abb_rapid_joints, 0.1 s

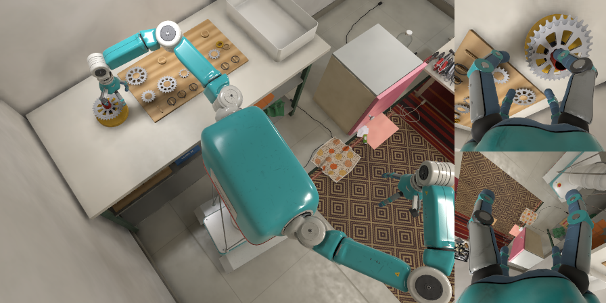R joints 113 84 -81 114 -60 98 145, 376 -304 282, 0 0 -100, 0 100 0, 126, tips 0 -73 123, 72 0 123, 0 72 123, -72 0 123. L joints 82 117 113 80 69 78 19, -306 624 132, -1 0 -100, -97 -23 1, 89, tips 0 54 123, 49 0 124, 0 -49 123, -48 0 123. Torso joints 386. Base. Camera -237 -268 1332, 17 33 -93, 87 -49 -1
T_ROB_R: MoveAbsJ [112.8,84.5,-80.9,113.9,-59.9,97.8,144.6], vmax, fine, tool0;
T_ROB_R: g_MoveTo 126.1;
T_ROB_R: Set_thumb [0.0,-72.6,123.2];
T_ROB_R: Set_index [72.4,0.0,123.3];
T_ROB_R: Set_middle [0.0,72.4,123.3];
T_ROB_R: Set_ring [-72.4,0.0,123.3];
T_ROB_L: MoveAbsJ [82.0,116.8,113.3,79.9,68.5,78.4,19.0], vmax, fine, tool0;
T_ROB_L: g_MoveTo 89.2;
T_ROB_L: Set_thumb [0.0,53.8,123.4];
T_ROB_L: Set_index [49.5,0.0,123.6];
T_ROB_L: Set_middle [0.0,-48.8,123.4];
T_ROB_L: Set_ring [-47.7,0.0,123.3];
Set_torso [385.7];
Set_base [0.0,0.0,0.0];

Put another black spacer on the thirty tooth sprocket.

T_ROB_R: Set_ring [-72.3,0.0,123.3];
T_ROB_L: MoveAbsJ [81.0,107.6,112.0,92.9,72.6,79.4,21.5], vmax, fine, tool0;
T_ROB_L: g_MoveTo 71.8;
T_ROB_L: Set_thumb [0.0,45.8,123.4];
T_ROB_L: Set_index [38.5,0.0,123.6];
T_ROB_L: Set_middle [0.0,-36.8,123.4];
T_ROB_L: Set_ring [-35.7,0.0,123.3];
